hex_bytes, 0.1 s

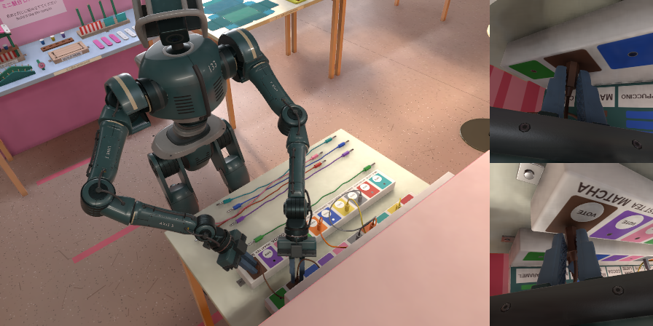R -70 1054 656, 60 78 -16, 24 1 97, 13. L 57 1054 610, -4 78 -62, 99 -2 -10, 13. Base. Camera 1119, -6 68 73, 100 9 0

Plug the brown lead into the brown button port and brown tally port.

800800800800800800FF3800800800800800800FF3800800800
